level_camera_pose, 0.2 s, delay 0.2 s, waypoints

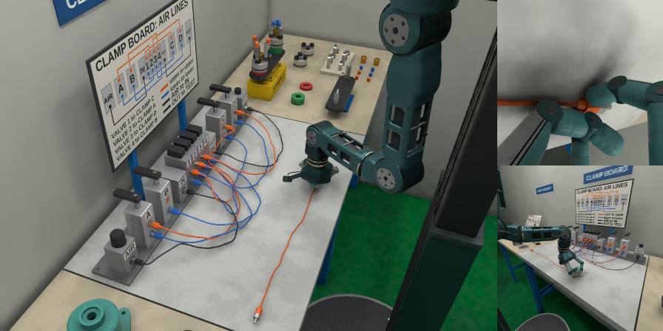R 223 976 1105, 16 82 55, 23 -57 79, 24, tips 0 29 105, 14 8 136, -14 8 136. Base. Camera 973, 0 64 77, 100 0 0
R556744526516582555523443579024t500500500i500500500m500500500 B500500500

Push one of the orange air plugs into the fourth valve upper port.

R552739527507583556517444581010t500501501i491494494m509494494
